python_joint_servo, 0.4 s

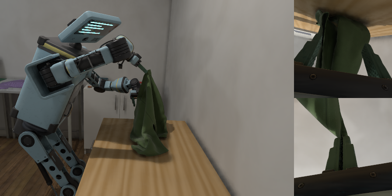R joints 137 12 -90 109 -116 84 -92, 506 50 1172, 75 16 -64, -21 98 0, 3. L joints 48 47 -25 102 100 -68 -57, 492 202 909, 16 -83 -53, 98 19 0, 70. Torso joints 438. Base. Camera 408 -1318 1370, 8 96 -26, 100 -7 6
right.servo_j([2.398, 0.213, -1.572, 1.904, -2.021, 1.457, -1.599])
right.gripper.move(0.003)
left.servo_j([0.829, 0.823, -0.435, 1.779, 1.745, -1.181, -1.002])
left.gripper.move(0.070)
torso.move(0.438)
base.move(0.000, 0.000, 0.000)

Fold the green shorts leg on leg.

right.servo_j([2.398, 0.213, -1.572, 1.905, -2.023, 1.457, -1.599])
right.gripper.move(0.005)
left.servo_j([0.874, 0.760, -0.539, 1.784, 1.631, -1.201, -0.966])
